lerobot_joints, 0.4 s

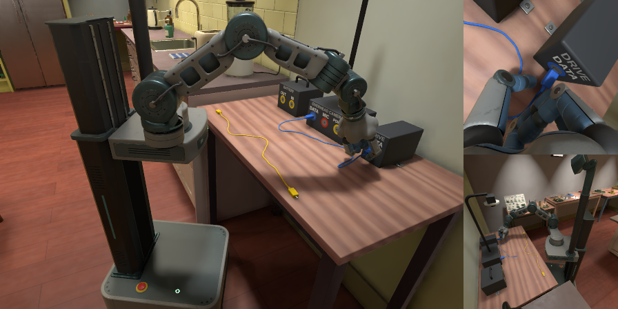R joints 75 -78 48 74 -15 31 74, 693 -45 53, 43 26 -86, 51 -86 0, 25, tips 0 -22 157, -23 0 94, 0 22 158, 16 0 122. Torso joints 573. Base. Camera 360 -829 482, -9 86 -51, 99 11 1
{"j1.pos": 75.0, "j2.pos": -78.4, "j3.pos": 47.6, "j4.pos": 73.5, "j5.pos": -15.5, "j6.pos": 30.6, "j7.pos": 73.7, "grip.pos": 16, "thumb_x.pos": 0.0, "thumb_y.pos": -22.2, "thumb_z.pos": 157.3, "index_x.pos": -22.8, "index_y.pos": 0.0, "index_z.pos": 94.2, "middle_x.pos": 0.0, "middle_y.pos": 21.9, "middle_z.pos": 157.8, "ring_x.pos": 16.1, "ring_y.pos": 0.0, "ring_z.pos": 121.8, "t1.pos": 573.5, "forward.pos": 0.0, "left.pos": 0.0, "turn_left.pos": 0.0}

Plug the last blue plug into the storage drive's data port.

{"j1.pos": 75.0, "j2.pos": -78.4, "j3.pos": 47.6, "j4.pos": 73.5, "j5.pos": -15.5, "j6.pos": 30.6, "j7.pos": 73.7, "grip.pos": 3, "thumb_x.pos": 0.0, "thumb_y.pos": -11.2, "thumb_z.pos": 157.3, "index_x.pos": -23.3, "index_y.pos": 0.0, "index_z.pos": 98.6, "middle_x.pos": 0.0, "middle_y.pos": 11.1, "middle_z.pos": 157.9, "ring_x.pos": 23.6, "ring_y.pos": 0.0, "ring_z.pos": 108.4, "t1.pos": 573.5, "forward.pos": 0.0, "left.pos": 0.0, "turn_left.pos": 0.0}
